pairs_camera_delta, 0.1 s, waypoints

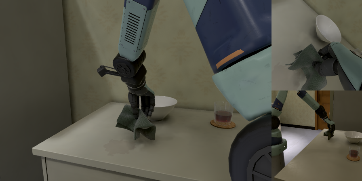R 6 91 757, 1 98 22, 31 -21 93, 0, tips 18 49 121, 23 63 128, 3 53 124, -12 48 122, -28 51 109. Camera 1096, -1 -98 -22

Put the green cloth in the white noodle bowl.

position x=+14 y=-68 z=+29 rotation rx=+0.2 ry=+0.0 rz=+0.0 thumb thumb_x=+2 thumb_y=+29 thumb_z=-18 index index_x=-3 index_y=-31 index_z=-14 middle middle_x=+2 middle_y=-10 middle_z=-5 little little_x=+0 little_y=+1 little_z=+0
